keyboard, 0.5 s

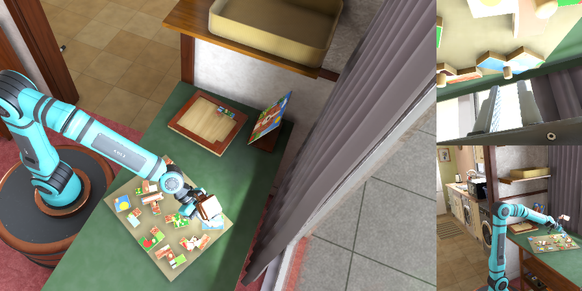R 65 1182 420, 65 64 -42, 54 0 84, 22. Camera 1239, 7 84 53, 100 -8 0

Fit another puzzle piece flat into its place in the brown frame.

> d1 f3
